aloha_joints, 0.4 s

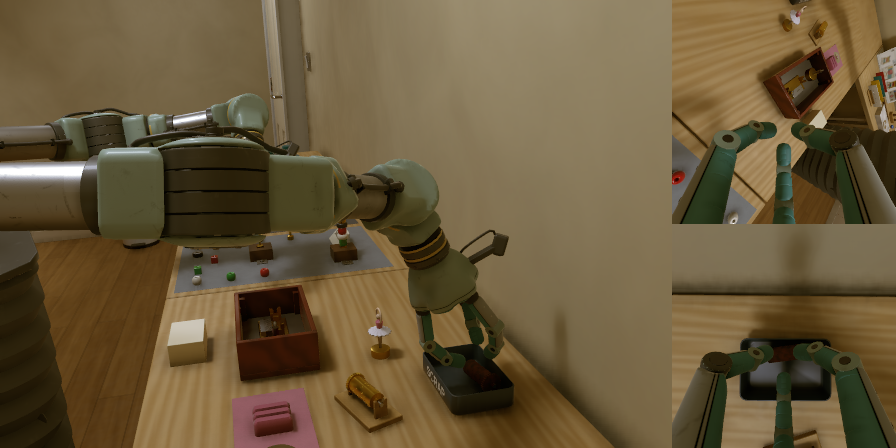R joints 90 39 -106 65 -122 70 -27, 699 -367 57, 39 -14 -91, -72 -66 -21, 31, tips 0 -22 145, 20 10 145, -23 13 147. L joints 82 24 -73 54 -98 109 -115, 593 86 158, -23 -63 -74, -25 -70 67, 20, tips 0 18 147, 16 -9 146, -16 -9 147. Torso joints 326. Camera 186 -919 453, 47 84 -28, 86 -51 -6
[1.432, 0.420, -1.270, 0.940, -1.702, 1.902, -1.999, 0.14, 0.000, 0.018, 0.147, 0.016, -0.009, 0.146, -0.016, -0.009, 0.147, 1.569, 0.673, -1.844, 1.126, -2.133, 1.215, -0.465, 0.22, 0.000, -0.022, 0.145, 0.020, 0.010, 0.145, -0.023, 0.013, 0.147, 0.326]

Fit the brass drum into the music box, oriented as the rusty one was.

[1.432, 0.419, -1.271, 0.938, -1.702, 1.902, -2.000, 0.15, 0.000, 0.018, 0.146, 0.016, -0.009, 0.146, -0.016, -0.010, 0.147, 1.714, 0.734, -1.907, 1.281, -2.088, 1.318, -0.796, 0.24, 0.000, -0.025, 0.147, 0.022, 0.012, 0.147, -0.022, 0.012, 0.147, 0.326]
